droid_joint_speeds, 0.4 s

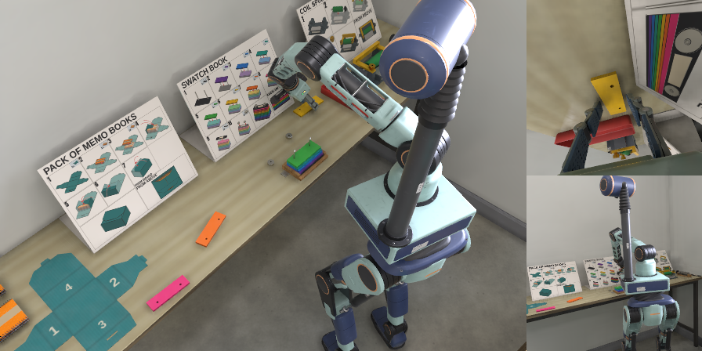R joints -28 64 -27 80 -17 39 102, 644 -37 26, 17 -54 -83, 96 30 0, 55. Torso joints 384. Base. Camera -588 758 1292, 59 -29 -76, -45 -89 -1

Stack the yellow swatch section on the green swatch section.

[0.00, 0.00, 0.00, 0.01, 0.00, 0.00, 0.00, 0.78, 0.000, 0.000, 0.000, 0.000]
